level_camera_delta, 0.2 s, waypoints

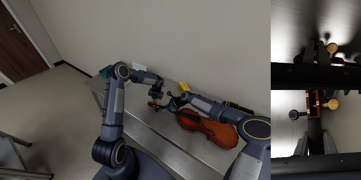R 230 645 434, -41 88 23, 49 1 87, 27. L 165 656 514, 4 100 -3, 87 -5 -49, 7. Base. Camera 678, 0 71 71, 100 0 0

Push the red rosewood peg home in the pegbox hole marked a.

R500505499500499500473 L501500501500500500493 B500500500
